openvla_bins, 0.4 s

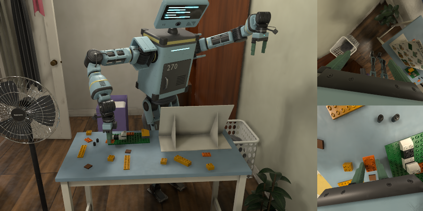R -281 198 1524, 0 93 37, 2 -37 93, 31. L 628 -337 1671, 0 93 38, -77 24 -59, 110. Base. Camera 828, 0 -93 -38

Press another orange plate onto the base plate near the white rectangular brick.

184 97 165 128 112 123 1 128 128 128 128 128 128 255 128 128 128
